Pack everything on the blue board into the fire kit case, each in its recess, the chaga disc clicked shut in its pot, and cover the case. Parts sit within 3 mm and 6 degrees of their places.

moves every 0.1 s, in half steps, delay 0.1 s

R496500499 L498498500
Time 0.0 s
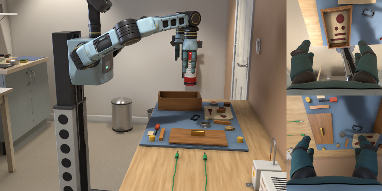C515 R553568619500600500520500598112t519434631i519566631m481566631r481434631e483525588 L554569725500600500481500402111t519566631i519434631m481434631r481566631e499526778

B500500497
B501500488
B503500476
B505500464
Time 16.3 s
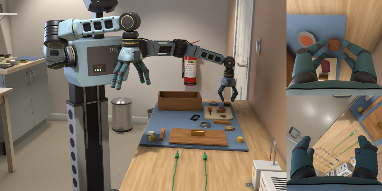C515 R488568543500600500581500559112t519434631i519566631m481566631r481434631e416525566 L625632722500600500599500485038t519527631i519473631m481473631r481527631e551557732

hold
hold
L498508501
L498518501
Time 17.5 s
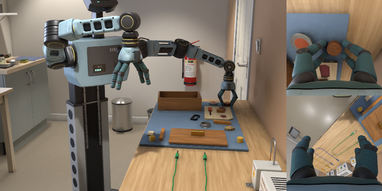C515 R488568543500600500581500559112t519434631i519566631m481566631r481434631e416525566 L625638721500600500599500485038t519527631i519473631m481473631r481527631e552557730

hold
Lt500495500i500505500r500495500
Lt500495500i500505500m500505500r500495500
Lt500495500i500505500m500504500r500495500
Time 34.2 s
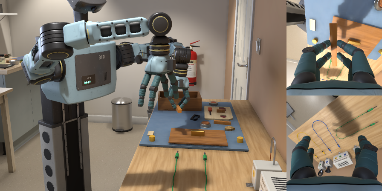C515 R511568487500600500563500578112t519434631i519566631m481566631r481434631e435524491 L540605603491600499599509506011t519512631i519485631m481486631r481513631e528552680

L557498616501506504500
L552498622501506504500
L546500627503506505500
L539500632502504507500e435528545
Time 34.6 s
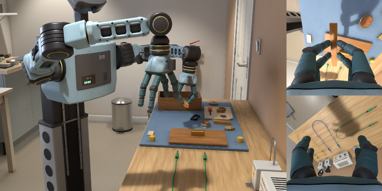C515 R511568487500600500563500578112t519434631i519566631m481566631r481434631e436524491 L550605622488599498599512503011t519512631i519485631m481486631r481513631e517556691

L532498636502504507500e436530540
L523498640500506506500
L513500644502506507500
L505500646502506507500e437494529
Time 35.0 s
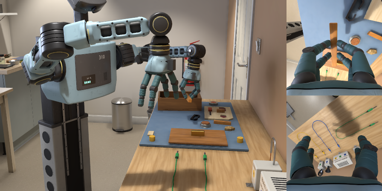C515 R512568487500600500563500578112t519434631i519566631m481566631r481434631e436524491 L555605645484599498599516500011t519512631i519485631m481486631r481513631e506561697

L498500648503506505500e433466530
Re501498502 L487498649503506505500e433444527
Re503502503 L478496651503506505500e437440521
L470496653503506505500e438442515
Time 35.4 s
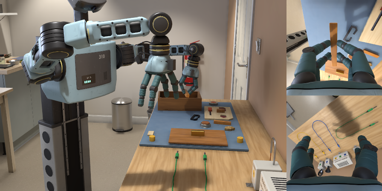C515 R511568487500600500563500578112t519434631i519566631m481566631r481434631e436524491 L555606670480598499598520497011t519512631i519485631m481486631r481513631e494554702

L462496651502506507500e444454511
L452496651
L441498646502504507500
L432506640502506507500
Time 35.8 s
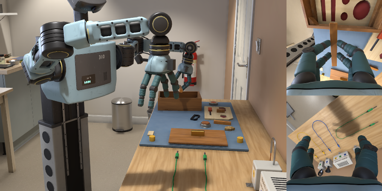C515 R512568487500600500563500578112t519434631i519566631m481566631r481434631e436524491 L549606696477597500597523494011t519512631i519485631m481486631r481513631e484548704

L426518628e452490502
L434540605503504505500e458504502
L445560579
L465582547
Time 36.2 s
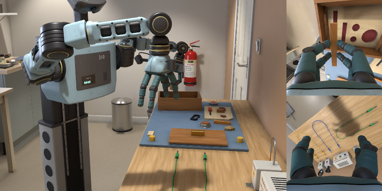C515 R511567487500600500563500578112t519434631i519566631m481566631r481434631e436524491 L538610716473596500596527492011t519512631i519485631m481486631r481513631e477548704

L482594524
L492592508502502500500e514526501
L495580503e512528501
L496560499e510522501
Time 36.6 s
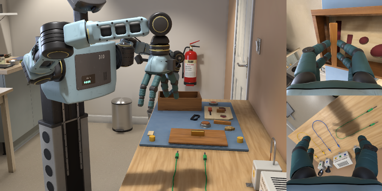C515 R512568487500600500563500578112t519434631i519566631m481566631r481434631e436524491 L535625721472596501596528491011t519512631i519485631m481486631r481513631e478552704

L498540500
L498520500
hold
hold
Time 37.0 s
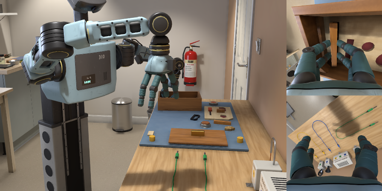C515 R511568487500600500563500578112t519434631i519566631m481566631r481434631e436524491 L534632721472596502596528491011t519512631i519485631m481486631r481513631e479553704

hold
hold
Lt500491496m500514493r500487494
hold
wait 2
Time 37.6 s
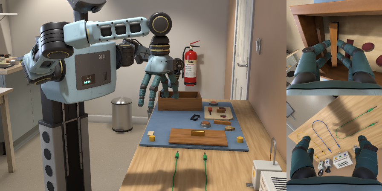C515 R511568487500600500563500578112t519434631i519566631m481566631r481434631e436524491 L535632721473596502596528491010t519512631i519485631m481486631r481513631e479553704

hold
L496498499
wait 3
L496504499
L496510499
L496512499
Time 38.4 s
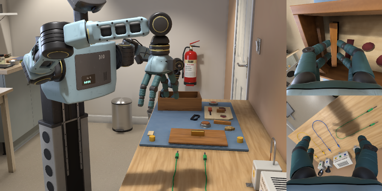C515 R511568487500600500563500578112t519434631i519566631m481566631r481434631e436524491 L534633721473596502596528491010t519512631i519485631m481486630r481513630e479553704

L496510499
L496506499
L498504500
hold
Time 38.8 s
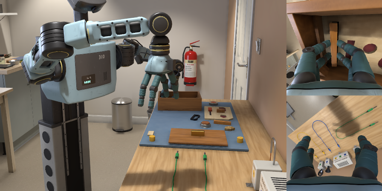C515 R511568487500600500563500578112t519434631i519566631m481566631r481434631e436524491 L534635721472596502596528491010t519512631i519485631m481486630r481513630e479554704

L500500498t500493498i500511496m500510496r500490496
L500498498t500498499i500504499m500503499r500497499
L500496498t500501500i500499500m500499500r500501500
Lt500503500i500497500m500497500r500503500
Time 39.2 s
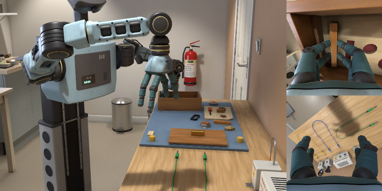C515 R511568487500600500563500578112t519434631i519566631m481566631r481434631e436524491 L534635720473596502596528491012t519513631i519485632m481485631r481514631e480554704

Lt500505500i500495500m500495500r500505500
Lt500507499i500495499m500494500r500506500
Lt500505499i500498499m500497500r500503500
hold
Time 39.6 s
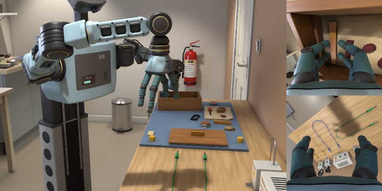C515 R511568487500600500563500578112t519434631i519566631m481566631r481434631e436524491 L535635720473596502596528491022t519518631i519480631m481480631r481519631e480554704

Lt500501500m500501500
hold
Lt500500501
L498490500
L498474500
L502448490500496500500t500509500i500491500m500491500r500509500
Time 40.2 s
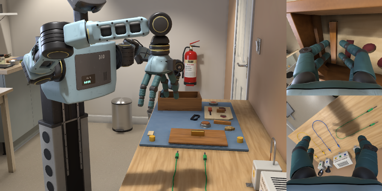C515 R511568487500600500563500578112t519434631i519566631m481566631r481434631e436524491 L535634720473596502596527491023t519520631i519480631m481481631r481519631e479553704

L510416476500490498500e492480500
L527402449501478496500e498482500
L545410419500466494500e513490499
L562436394500454492500e533498498
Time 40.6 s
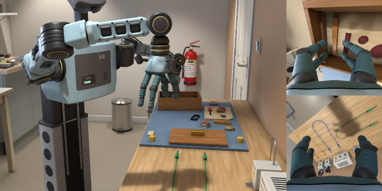C515 R511567487500600500563500578112t519434631i519566631m481566631r481434631e436524491 L538621715474597500597526499040t519528631i519472631m481472631r481527631e478550704

L573466376500446492500e546510497
L579484367501442490500
L580494361501442490500
L581496359503442488500
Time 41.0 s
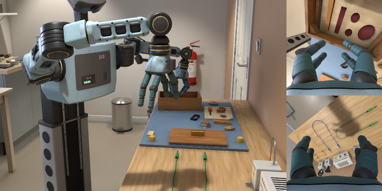C515 R512568487500600500563500578112t519434631i519566631m481566631r481434631e436524491 L551615695480598494594521528041t519529631i519471631m481472631r481528631e487551704

L581498358503440488500e581510481
L581498358505440489500e587512474
L581498359504440491500e593514468
L581498359506440491500
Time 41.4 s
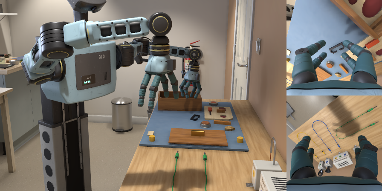C515 R511568487500600500563500578112t519434631i519566631m481566631r481434631e436524491 L565615671488599492580514559041t519529631i519471631m481472631r481528631e501553700

L581498359506440491500
L581504358506442491500
L581514358508442492500
L578532361508442492500
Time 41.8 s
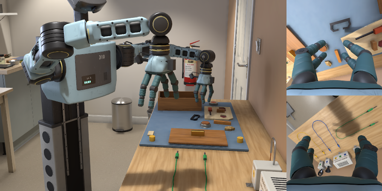C515 R512568487500600500563500578112t519434631i519566631m481566631r481434631e436524491 L579615648495600494556508583041t519529631i519471631m481472631r481528631e519554689

L577550365508444492500
L568564379508450494500
L556570399507458496500
L538564429505470495500
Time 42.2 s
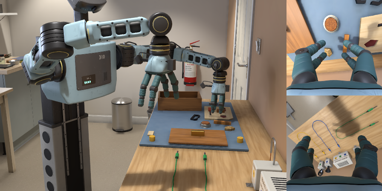C515 R512568487500600500563500578112t519434631i519566631m481566631r481434631e435524491 L592624627498600498528502596041t519529631i519471631m481472631r481528631e534558672

L521548458
L509532482501492496500
hold
hold
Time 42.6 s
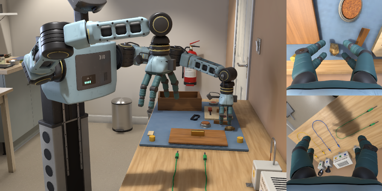C515 R512568487500600500563500578112t519434631i519566631m481566631r481434631e435524491 L597632620500600500518500598041t519529631i519471631m481472631r481528631e538560666

hold
hold
hold
L498510501e504498493
L498522501498500500500e507500489
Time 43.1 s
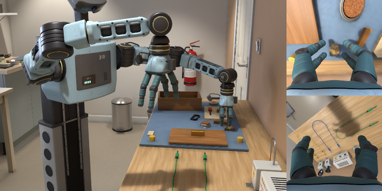C515 R512568487500600500563500578112t519434631i519566631m481566631r481434631e435524491 L597632619500600500517500598041t519529631i519471631m481472631r481528631e538560666

L500530500
L500532500
L498526500
L496518501
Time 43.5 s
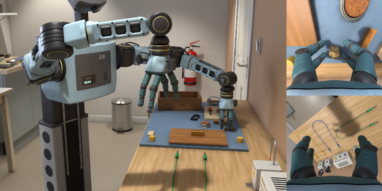C515 R512568487500600500563500578112t519434631i519566631m481566631r481434631e435524491 L597638620500600499517501598041t519529631i519471631m481472631r481528631e538561665

hold
hold
hold
L498498500t500495500i500505500m500505500r500495500
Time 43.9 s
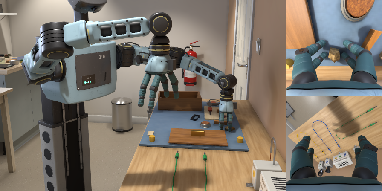C515 R511567487500600500563500578112t519434631i519566631m481566631r481434631e435524491 L597639620500600499517501598041t519529631i519471631m481472631r481528631e538561665

hold
Lt500495500
Lt500495500i500505500m500505500r500496500
Lt500499500i500501500m500501500r500499500
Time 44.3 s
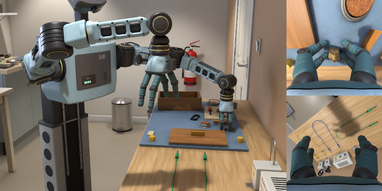C515 R512568487500600500563500578112t519434631i519566631m481566631r481434631e435524491 L597639620500600499517501598031t519524631i519476631m481477631r481523631e538561664

Lt500496499i500506499m500506499r500494499
Lt500493498i500510497m500511497r500489497
Lt500492497i500512496m500513496r500487496
Li500509497
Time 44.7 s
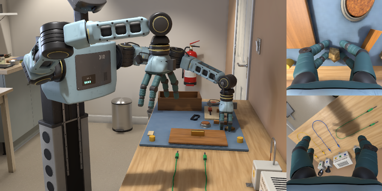C515 R512568487500600500563500578112t519434631i519566631m481566631r481434631e435524491 L597639620500600499517501598016t519517629i519485629m481479631r481522631e538561664

Lt500498499i500504498
Lt500505503i500492504m500501501r500499501
Li500491504r500498501
Lm500502500
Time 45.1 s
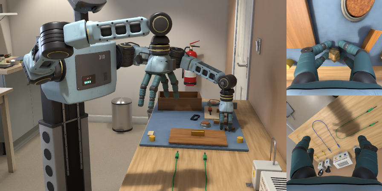C515 R511567487500600500563500578112t519434631i519566631m481566631r481434631e435524491 L597639620500600499517501598019t519519631i519483630m481478632r481522631e538561664

Lm500503500
Lr500496499
Lm500504499
hold
L498490500m500505499r500495499
L498476500
L498462508500508500500m500505499
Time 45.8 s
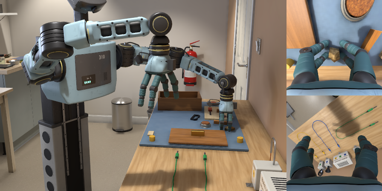C515 R512568487500600500563500578112t519434631i519566631m481566631r481434631e435524491 L597639620500600499517501598024t519520631i519480631m481478632r481522632e538561665

L500454523500520500500
L507458547500542500500m500506499r500494499
L512474575500568500500m500507498r500494498
L518488601500592500500
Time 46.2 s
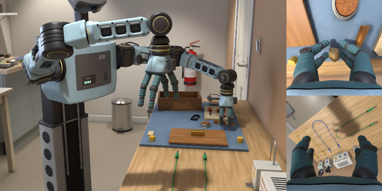C515 R511568487500600500563500578112t519434631i519566631m481566631r481434631e435524491 L598632624500600499532501595024t519520631i519480631m481478632r481522632e536559669

L520496618500608500500r500493498
L522498625502618499500r500493498
L521496629502622499500m500507498
L521496629502622499500r500492498
